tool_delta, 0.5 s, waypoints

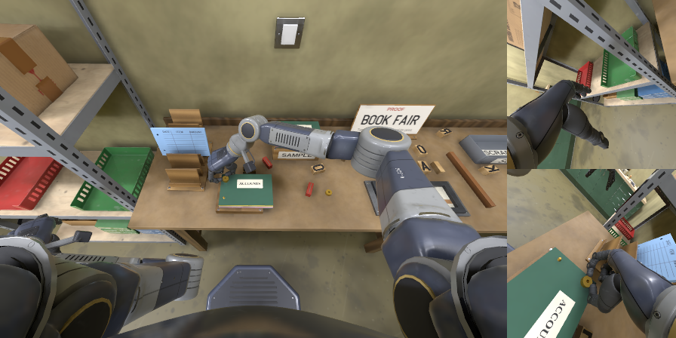R -108 573 347, 0 100 -1, -99 0 -16, 3, tips 10 32 108, 26 55 109, 7 44 70, -9 39 63, -22 40 57. L -542 543 124, -34 94 -6, 51 13 -85, 96, tips 15 12 123, 21 -106 124, 4 -106 125, -13 -107 122, -28 -104 102. Base. Head 0 56. Camera 628, 0 83 56, 100 0 0

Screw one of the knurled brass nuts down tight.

R500499501500500500497t510505497i495494496m500500500r500500500l500500500 L500500500 B500500500
